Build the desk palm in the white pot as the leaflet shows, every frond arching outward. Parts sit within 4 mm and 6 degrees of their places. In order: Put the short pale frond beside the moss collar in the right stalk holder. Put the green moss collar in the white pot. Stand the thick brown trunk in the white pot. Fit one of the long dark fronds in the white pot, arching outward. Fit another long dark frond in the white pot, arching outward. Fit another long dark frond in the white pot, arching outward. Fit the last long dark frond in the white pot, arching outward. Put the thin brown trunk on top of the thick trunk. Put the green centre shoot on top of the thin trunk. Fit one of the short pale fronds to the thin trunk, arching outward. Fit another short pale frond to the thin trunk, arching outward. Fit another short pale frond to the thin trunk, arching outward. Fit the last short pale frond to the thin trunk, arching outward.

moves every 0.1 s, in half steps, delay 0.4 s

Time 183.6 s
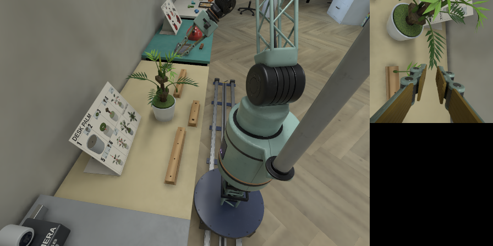C547 R494631519433573488427439532023e558463479

R504548505476530505500
R502548504478530503500
R504550505478530503500
R503552502478532503500
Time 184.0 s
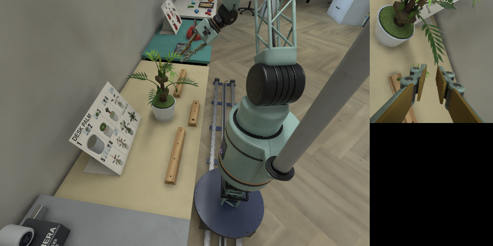C547 R495641521428569492440444557023e560471489

R503554502478532503500
R502556501476530502500
R502558501476530502500
R502562501476530502500
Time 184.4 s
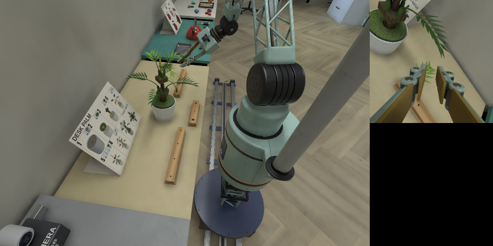C547 R495651522424565496456454577023e562481499

R503564500477530500500
R501568498478530499500
R502568497478528499500
R500566497481526498500
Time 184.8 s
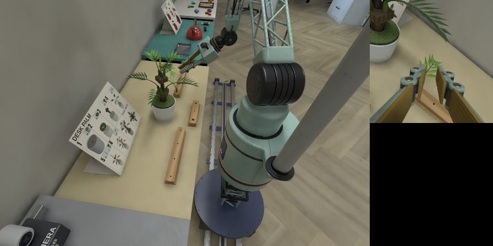C547 R495663522423563501476468592023e562492509

R500562497482524497500
R499556494485520496500
R501550496487516497500
R499542494490512497500
